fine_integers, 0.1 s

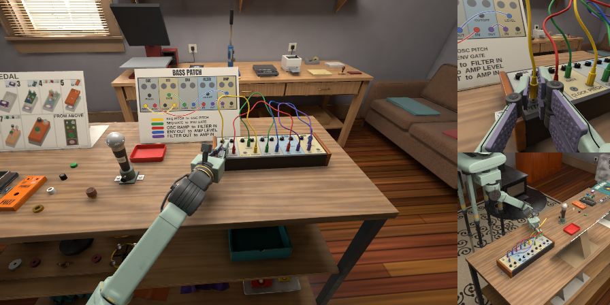R 819 -25 935, 92 -38 -8, -39 -92 0, 10. Base. Head -4 36. Camera 243 -6 1336, 81 -6 -59, -7 -100 0
81901,-2483,93479,20909,-4191,19279,974,0,0,0,-697,6280

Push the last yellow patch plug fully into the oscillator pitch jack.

82001,-2541,93780,20981,-4185,19198,2474,22,-9,3,-702,6281
